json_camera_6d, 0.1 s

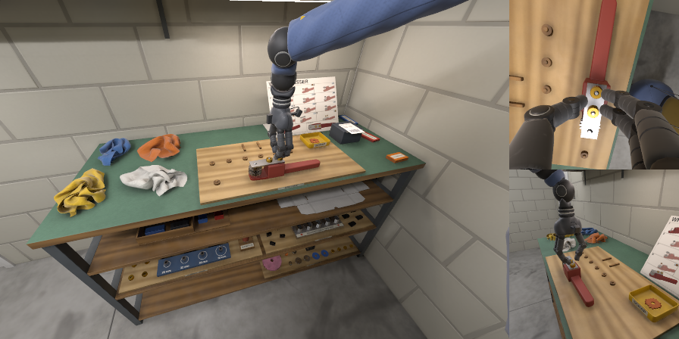R 89 -71 747, 0 79 61, 35 57 -74, 21, tips 0 -23 177, 15 21 178, -15 21 178. Camera 511, 0 -80 -60
{"arm": {"position": [0.089, -0.071, 0.747], "rotation": [0.936, -0.216, 0.278, 0.352, 0.568, -0.744], "gripper": 0.021, "thumb": [0.000, -0.023, 0.177], "index": [0.015, 0.021, 0.178], "middle": [-0.015, 0.021, 0.178]}}

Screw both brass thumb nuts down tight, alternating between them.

{"arm": {"position": [0.093, -0.072, 0.747], "rotation": [0.700, -0.436, 0.566, 0.714, 0.422, -0.558], "gripper": 0.021, "thumb": [0.000, -0.022, 0.177], "index": [0.015, 0.021, 0.178], "middle": [-0.015, 0.021, 0.178]}}
